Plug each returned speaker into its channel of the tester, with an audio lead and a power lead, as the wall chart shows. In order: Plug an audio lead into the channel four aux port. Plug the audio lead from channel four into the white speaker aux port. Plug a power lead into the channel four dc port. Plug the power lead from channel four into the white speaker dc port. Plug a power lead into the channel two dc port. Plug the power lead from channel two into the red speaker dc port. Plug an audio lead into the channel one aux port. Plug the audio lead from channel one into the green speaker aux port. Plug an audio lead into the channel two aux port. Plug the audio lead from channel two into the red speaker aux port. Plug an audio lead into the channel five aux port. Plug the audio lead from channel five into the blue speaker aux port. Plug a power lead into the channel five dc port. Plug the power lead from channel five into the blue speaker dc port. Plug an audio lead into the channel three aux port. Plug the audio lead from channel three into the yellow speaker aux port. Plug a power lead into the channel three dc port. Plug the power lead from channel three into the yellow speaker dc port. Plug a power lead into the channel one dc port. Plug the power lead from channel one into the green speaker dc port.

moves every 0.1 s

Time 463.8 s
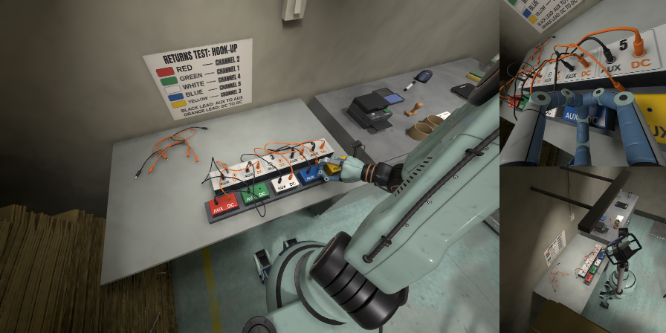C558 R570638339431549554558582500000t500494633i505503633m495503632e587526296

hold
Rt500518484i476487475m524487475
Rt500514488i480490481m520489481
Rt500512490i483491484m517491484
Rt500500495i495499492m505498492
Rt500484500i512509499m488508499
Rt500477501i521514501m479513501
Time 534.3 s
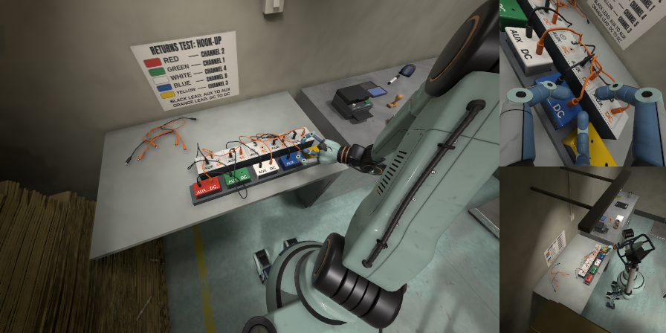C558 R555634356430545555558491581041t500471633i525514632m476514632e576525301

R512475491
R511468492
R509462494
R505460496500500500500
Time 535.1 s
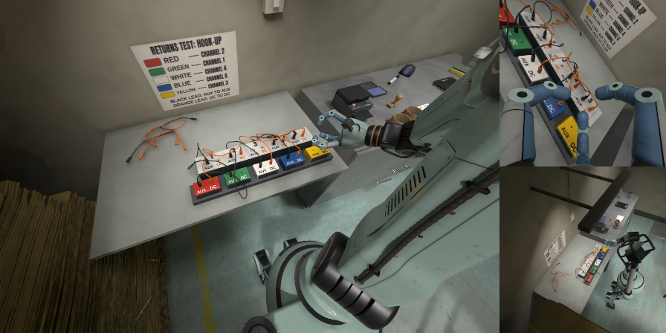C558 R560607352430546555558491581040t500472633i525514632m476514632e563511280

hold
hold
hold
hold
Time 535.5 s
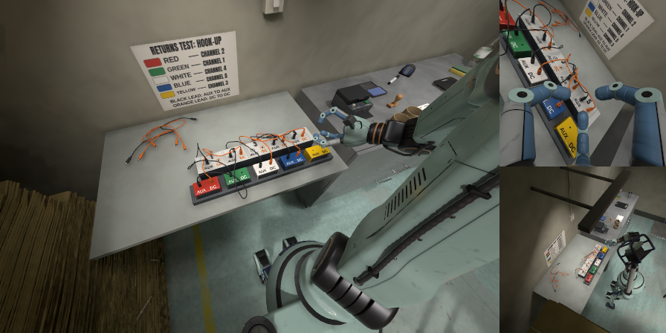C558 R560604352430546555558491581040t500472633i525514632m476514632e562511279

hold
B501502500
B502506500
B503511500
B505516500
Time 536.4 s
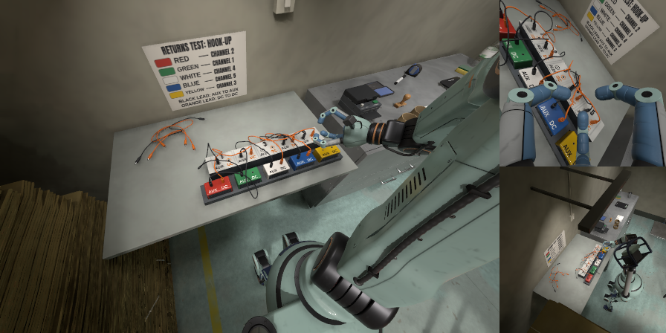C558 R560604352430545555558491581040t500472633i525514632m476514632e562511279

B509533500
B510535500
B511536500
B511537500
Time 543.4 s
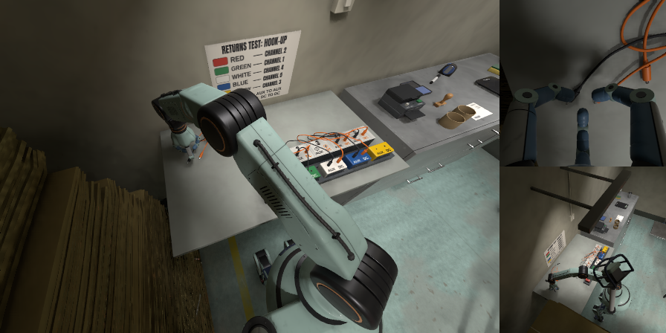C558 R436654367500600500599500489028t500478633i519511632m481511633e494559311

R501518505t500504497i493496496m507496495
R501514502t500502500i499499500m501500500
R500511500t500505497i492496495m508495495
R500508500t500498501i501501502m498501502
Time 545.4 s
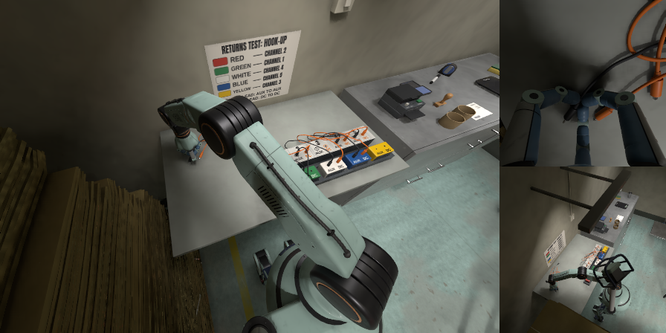C558 R436662368500600500599500488005t500486633i505503633m490506633e493563313

Ri495497500
Rt500507496i493495493m508495494
Rt500513491i486491485m516491487
Rt500518487i480488478m521488481
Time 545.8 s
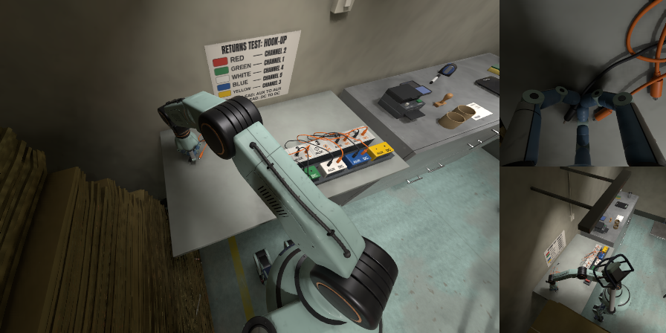C558 R436662368500600500599500488001t500487632i503502632m492505631e493563313

Rm519489483
hold
hold
hold
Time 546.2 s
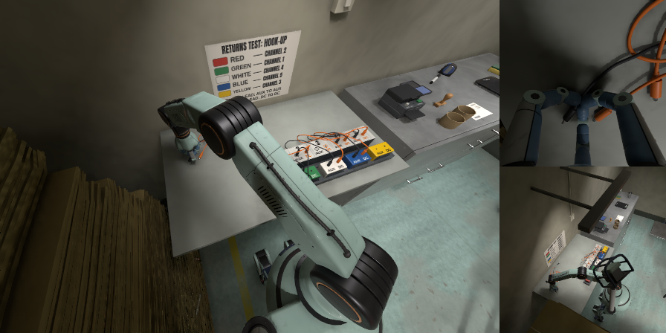C558 R436662368500600500599500488000t500488632i503503632m493504631e493563313

hold
hold
hold
hold
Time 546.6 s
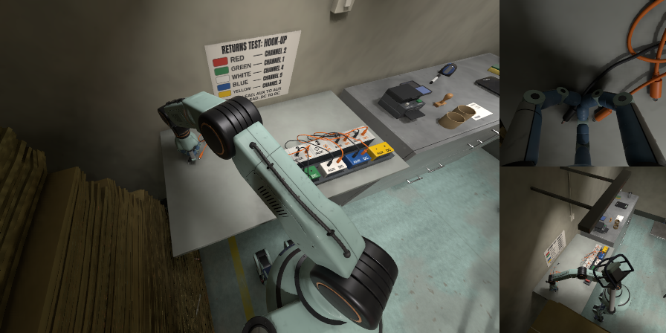C558 R436662368500600500599500488000t500488632i503503632m493504631e493563313

hold
R500499500
R500496500
R500493500t500515490i482489482m517490485
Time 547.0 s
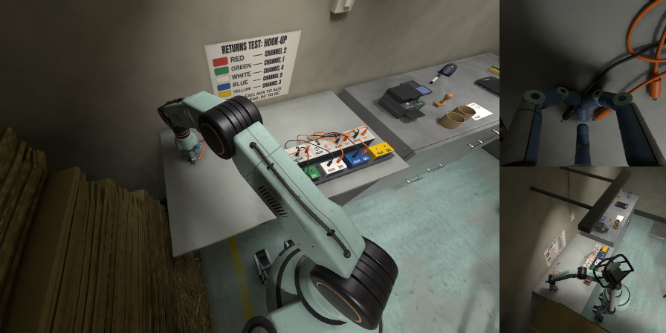C558 R436661368500600500599500488000t500489632i503503632m493504631e493563313

R500490500t500511493i486491488m512493490
R500487500t500507496i490493492m508495494
R500484500t500508495
R500483500
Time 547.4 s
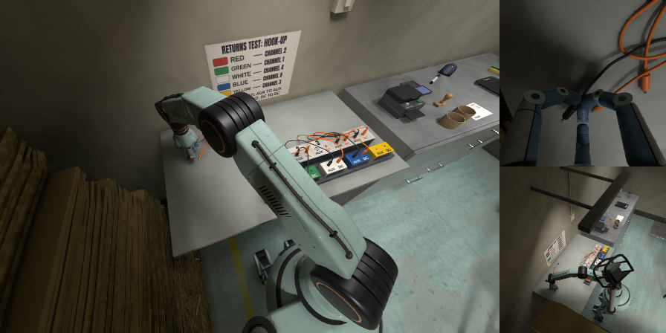C558 R436656368500600500599500488001t500488633i503503633m493504632e494560312

R500484500m509495493
R500488500
R500494501
Ri489493491
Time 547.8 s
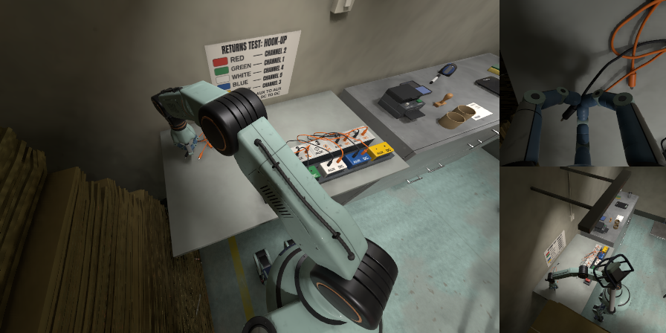C558 R436651368500600500599500489001t500488633i503503633m493504632e494558311

R500500500
hold
hold
R501499501
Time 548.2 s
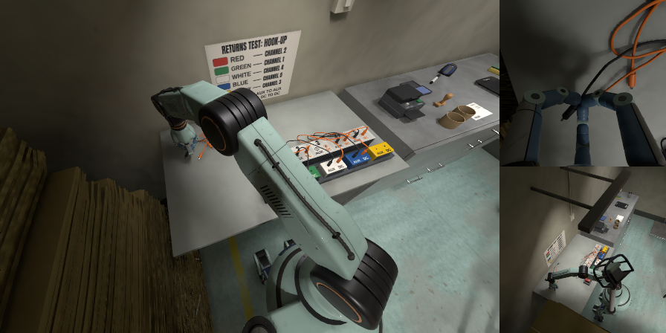C558 R436651368500600500599500488001t500488633i503503633m492504632e494558311

R503491504t500510494i487491489m511494491
R507482507t500511493i487491488m512493490
R510474510501499500500i486491488
R512469512502497500500
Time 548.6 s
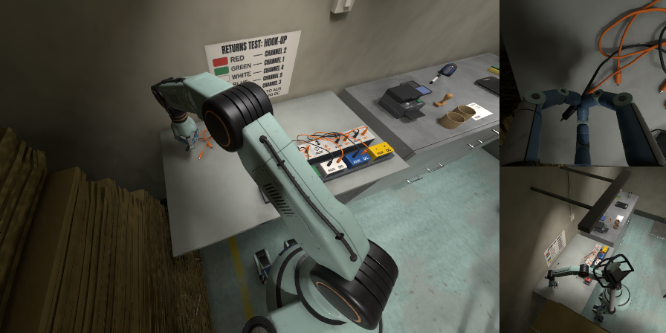C558 R440642371500600501599500490000t500489633i503503633m493504632e497555311

R514463515505492500500
R516460516509488500500
R516458515511486500500
R515458515511485500500
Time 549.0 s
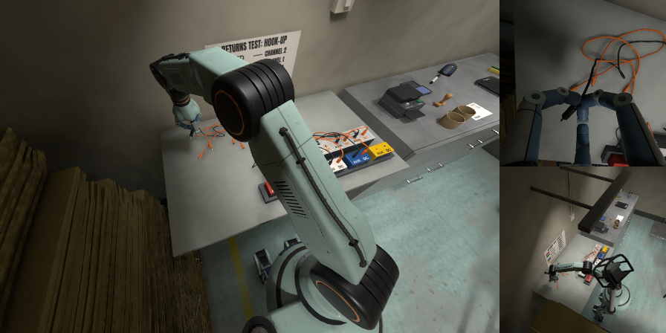C558 R446625378498599514600501508000t500489633i503503633m493504632e503544308

R515457515511485499500
R515457514511485499500
R513458513512485498500
R513458512512486498500
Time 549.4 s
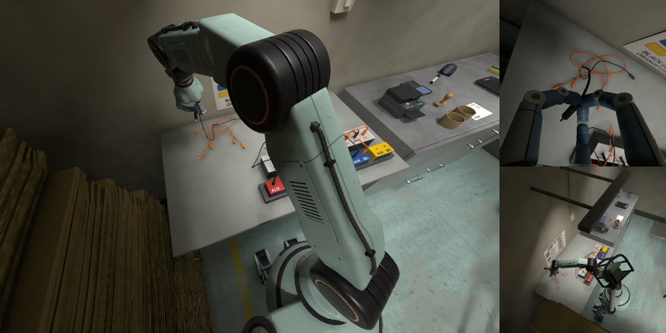C558 R452607385495595530595496530000t500489633i503503633m492504632e511533302

R511458511512486498500
R511457511513486497500
R510457509513487496500
R509457508513487496500
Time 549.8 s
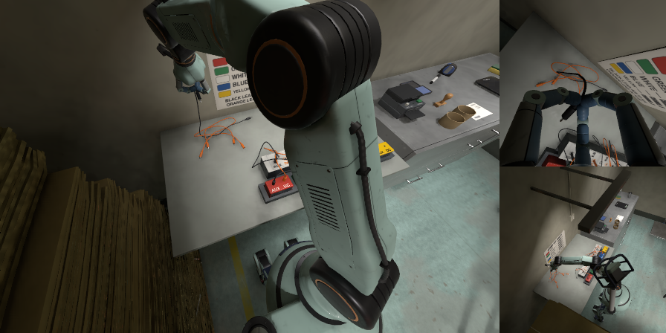C558 R457588389491588546587484547000t500489633i503503633m492504632e517525296

R508458507512487496500
R507458507512487496500
R506458506513487496500
R506458505514488495500
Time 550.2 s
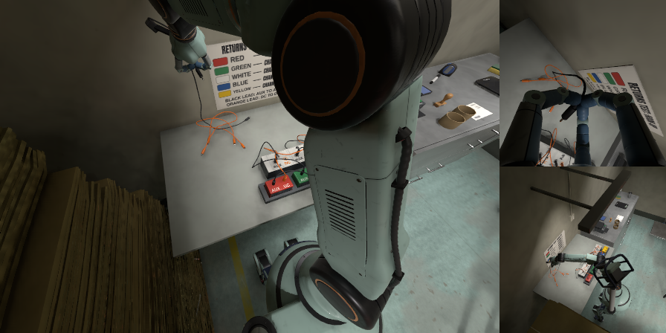C558 R460572392487581558576471558000t500489633i503503633m492504632e523519290

R506458504514488494500
R505458504513489494500
R504458504513489494500
R503457503514489494500
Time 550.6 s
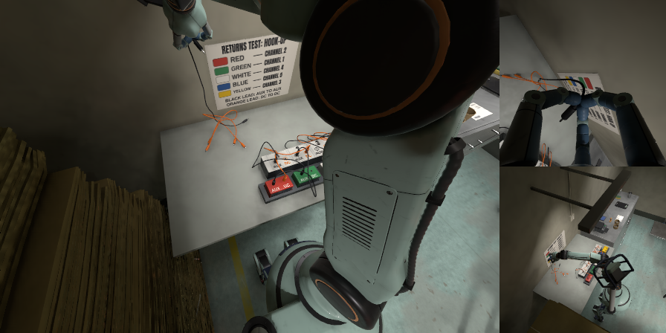C558 R462551395482568571560451562000t500489633i503503633m492504632e528515284

R503458502514490493500
R503458502514490493500
R502459502515490493500
R502458501515491492500
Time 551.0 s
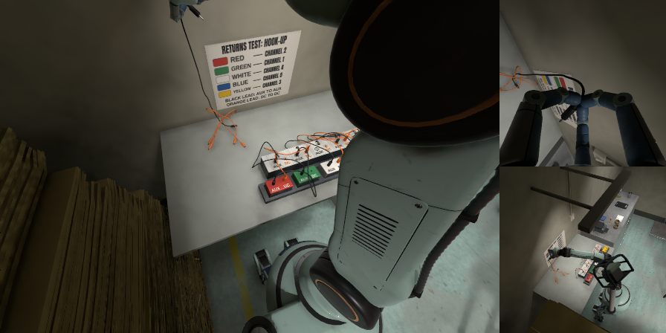C558 R463535396477556580547434559000t500489633i503503633m492504632e532513280

R502458501515491492500
R501458501515492492500
R501458501515493491500
R501458500515493491500
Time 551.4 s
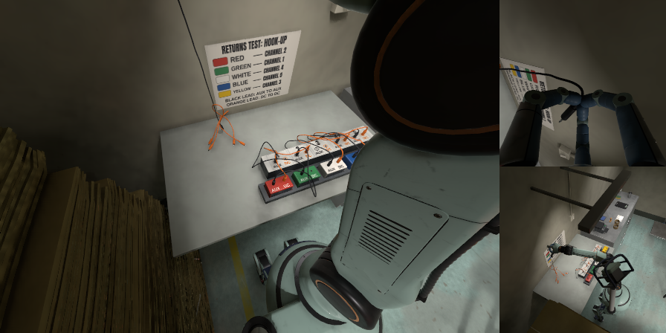C558 R463516396474541588530417547000t500489633i503503633m492504632e534511277

R501459500515493491500
R501459500515494491500t500512492i485490486m514492488
R500459500516495491500t500514490i483489483m516491485
R500459500516496491500t500516489i481487480m518490483
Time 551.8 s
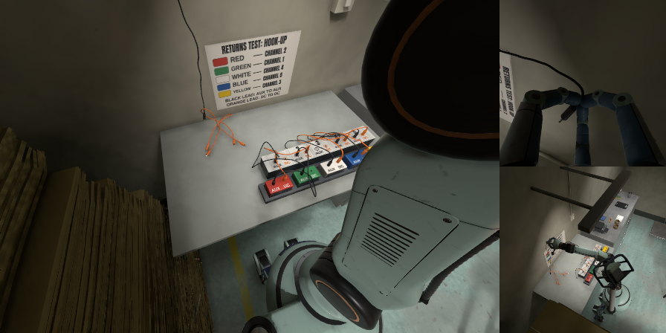C558 R464495396469522593512404527000t500489633i503503633m492504632e535511276

R500458500516496491500t500517486i479486476m521489479
R501459500516497491500t500519484i477485473m523487476
R501460500516498491500t500521483i475484470m524486473
R500462500515498491500t500518486i478486476m521488479
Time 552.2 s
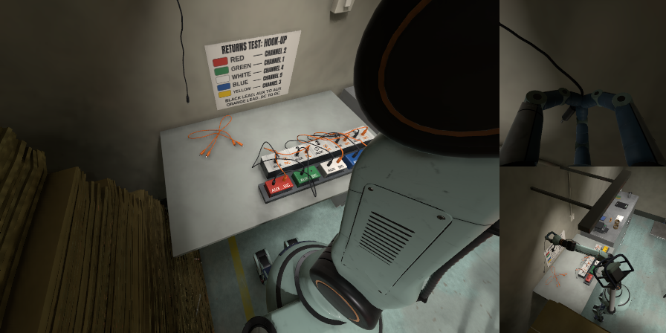C558 R464477396467505594497400505000t500491632i502502632m493503631e534511277

R500467500514499492500t500513490i482489482m517491485
R500471500512499494500t500510493i486491488m513494490
R500477500510500495500t500511492i484490486m515493488
R500482501508500496500t500511492i485490486m514493488
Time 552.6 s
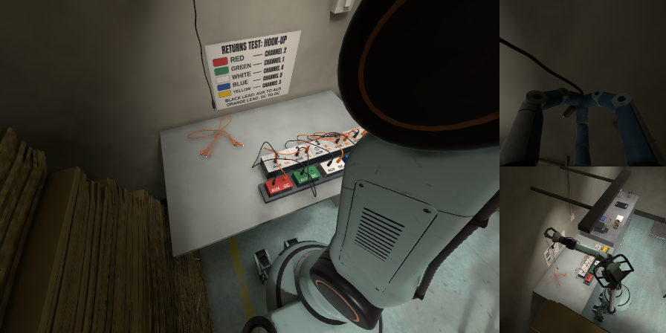C558 R464465396467493594487401488000t500490633i502503633m492504633e532512279

R499490501
Rt500510493i486490487m513493489
R501499500501500500500
R501500500
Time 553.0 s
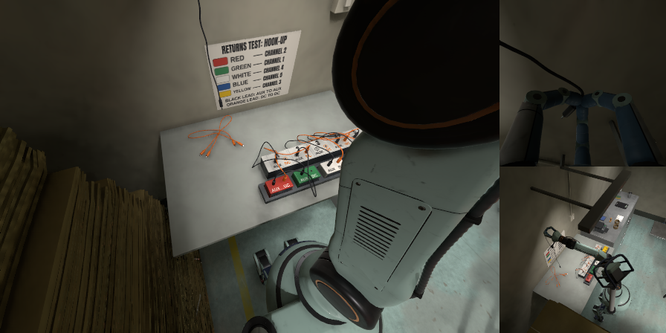C558 R464463396466491594486402486000t500490633i502503633m492504633e532512279

hold
hold
hold
hold
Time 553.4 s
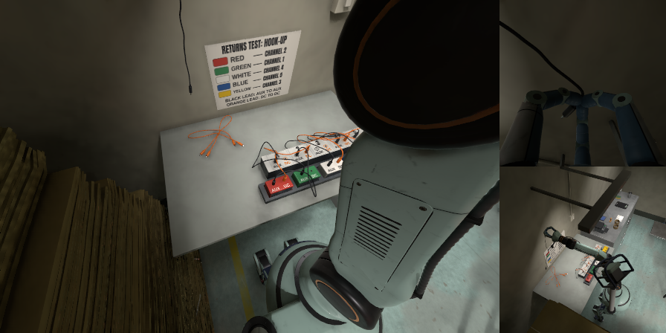C558 R464464396466491594486402486000t500490633i503503633m492504633e532512279

hold
hold
hold
hold
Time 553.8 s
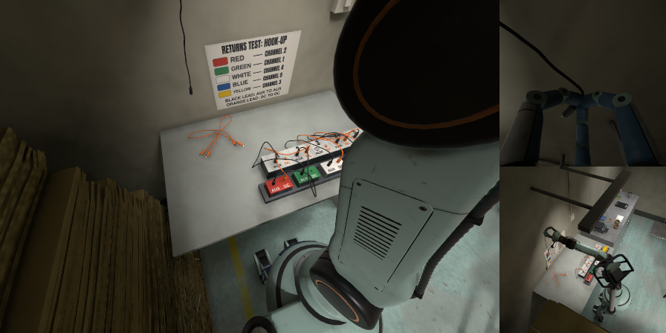C558 R464464396466491594486402486000t500490633i503503633m492504633e532512279

hold
hold
hold
hold
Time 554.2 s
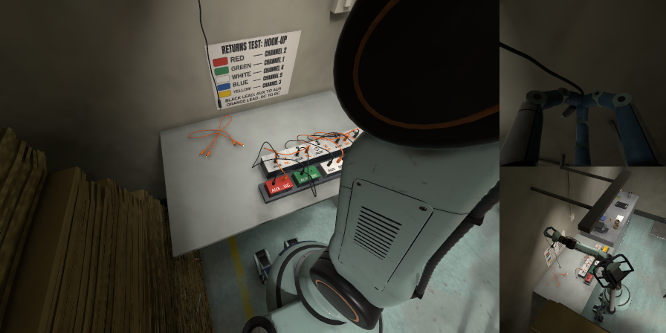C558 R464464396466491594486402486000t500490633i503503633m492504633e532512279

hold
hold
hold
hold
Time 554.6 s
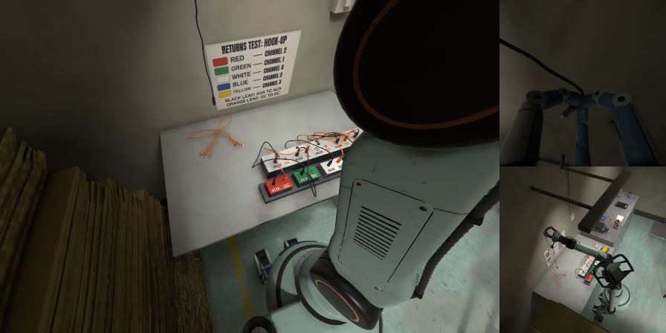C558 R464464396466491594486402486000t500490633i503503633m492504633e532512279

hold
hold
hold
hold
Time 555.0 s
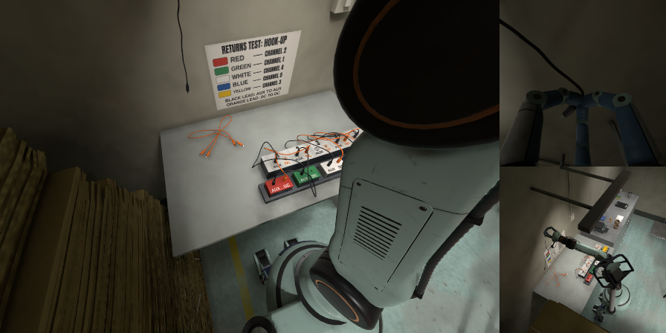C558 R464464396466491594486402486000t500490633i503503633m492504633e532512279

hold
hold
hold
hold
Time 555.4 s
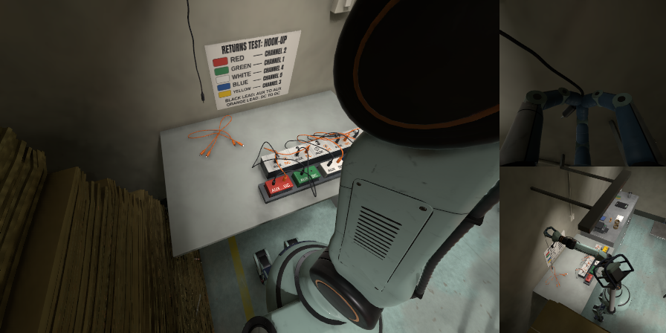C558 R464464396466491594486402486000t500490633i503503633m492504633e532512279

hold
hold
hold
hold
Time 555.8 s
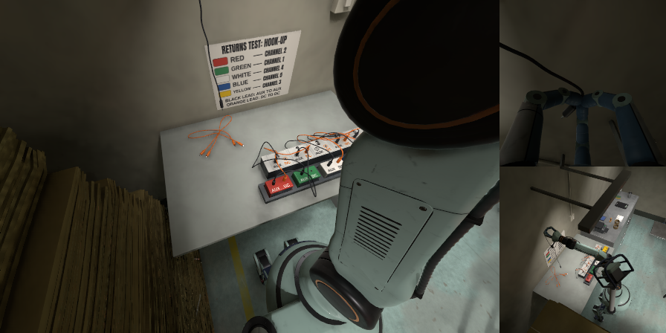C558 R464464396466491594486402486000t500490633i503503633m492504633e532512279

hold
hold
hold
hold
